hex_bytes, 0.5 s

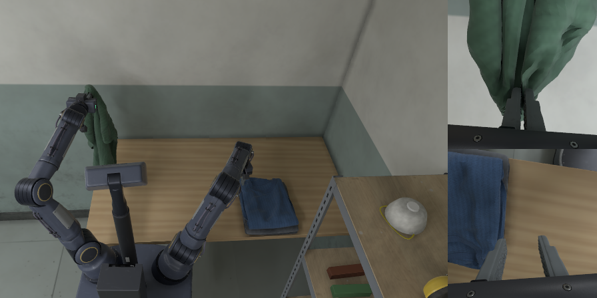R 172 1341 1150, 0 100 0, -95 0 -32, 40. L -506 991 1303, -3 22 98, -100 0 -3, 4. Base. Camera 1603, 6 70 72, 100 -8 0

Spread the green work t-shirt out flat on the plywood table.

800800800800800800A29800800800800800800FEB800800800
